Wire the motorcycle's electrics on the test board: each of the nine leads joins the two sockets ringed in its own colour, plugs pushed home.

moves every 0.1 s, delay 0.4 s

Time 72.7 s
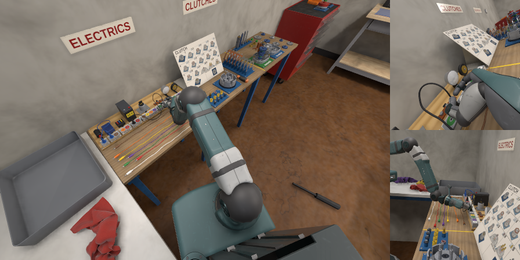C554 R449677435416530545547500588003t520534606i518559609m506545563e499591344

R539492498502492463500m500500505
R538495500501490463500m500500504
R537497501500488463500
R537498501499486463500
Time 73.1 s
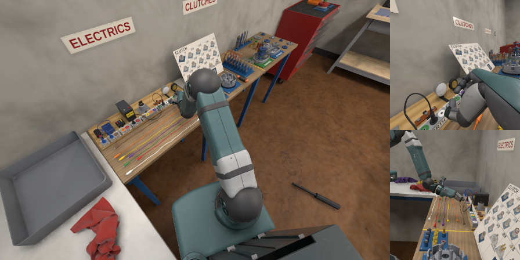C554 R467667431433560544538477590008t519531606i518564608m506544569e508571338

R537499501498485464500
R538501501497484465500
R539504502497483466500
R539509502496483469500
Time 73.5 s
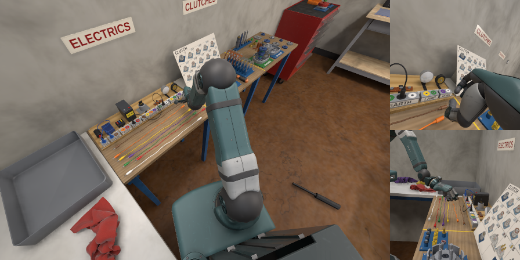C554 R485666430468588536506464593008t518531606i518564608m506544574e515562334

R537515501495483472500
R532522501496484476500
R525526501497487481500
R517525501498492489500
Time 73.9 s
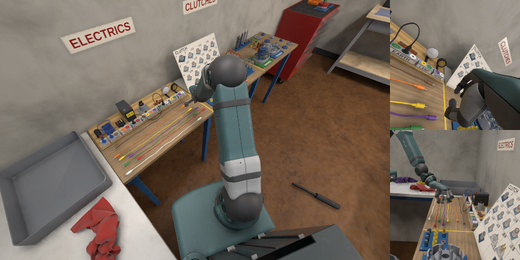C554 R503667430508595529467475591008t518531606i518564608m506544574e521558332

R510521500
R505512500500500499500
hold
hold
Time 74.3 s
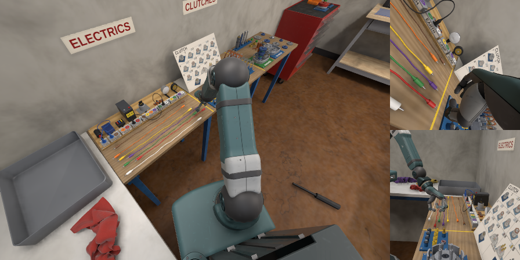C554 R516677430533590528443495582008t518531606i518564608m506544574e524562335

hold
hold
R499511500
R499522500
R500526500
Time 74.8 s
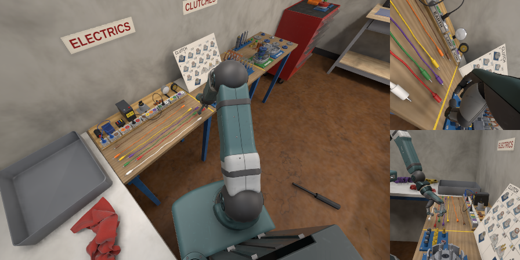C554 R518681430534590528442497582008t518531606i518564608m506544574e525565338

R500524499
R500519499
R499514500
R500508500
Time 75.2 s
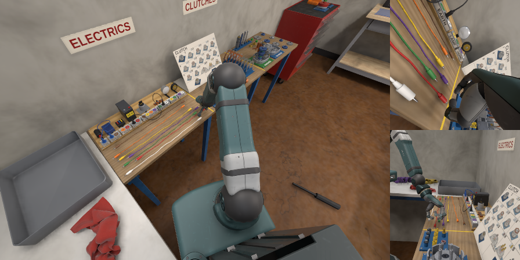C554 R518687430534590528442497582008t518531606i518564608m506544574e525568340

hold
hold
hold
Rt499504501i500495500
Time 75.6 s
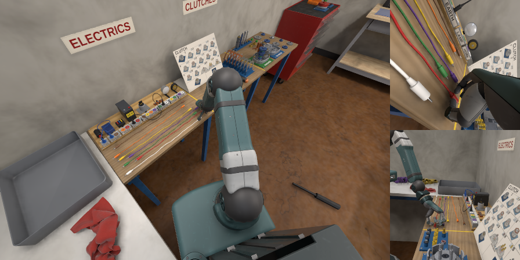C554 R518695430534590528442497582008t518531606i518564608m506544574e525574344

hold
Ri501495500
Ri501495500
Rt501497500i500499500
Rt501505496i501493496m500500499
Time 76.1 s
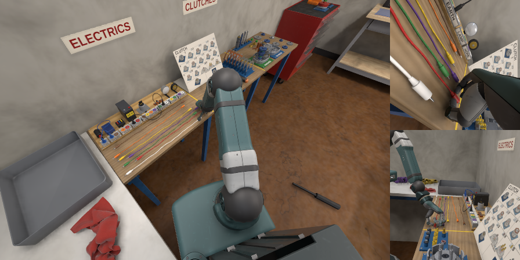C554 R518695430534590528443496582005t517533606i518562608m506544574e524575344

Rt502514491i502487491m500500497
Rt503519488i504483488
Rt502515491i501485490m500500497
Rt503515492i498485490m500500497
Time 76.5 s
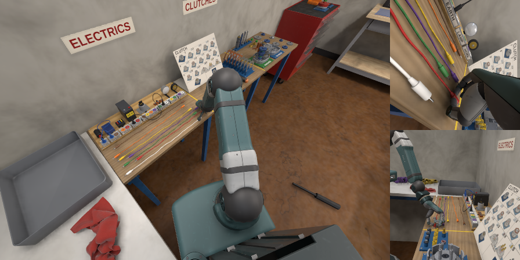C554 R518695430534590528443496582003t517534607i518558608m506544574e524574344

Rt503513493i501485490m500500497
Rt503510496i501488493m500500497
Rt502506497i501492495m500500497
Rt502504498i500493496m500500497
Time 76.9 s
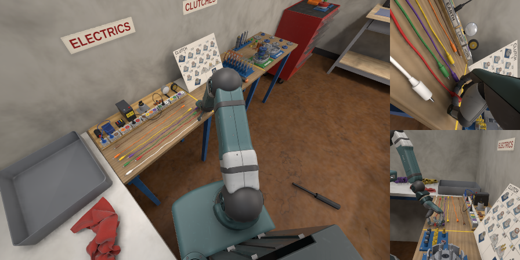C554 R518695430534590528443496582000t517537604i520557607m506544571e524574344

Rt502506497i498491495m500500497
Rt502505498i500493496m500500497
Ri501494496
Rm500501498
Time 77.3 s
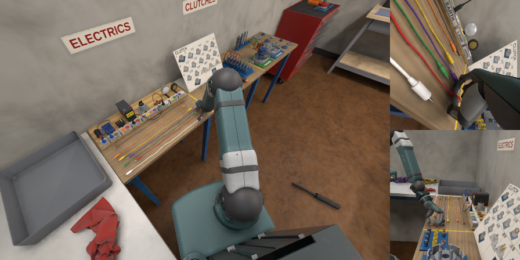C554 R518695430534590528443496582000t517536605i521557607m507544567e524574344

R500493500
R499479500500501501500t501508497i502491496
R498463498501505505500
R497450496502510511500
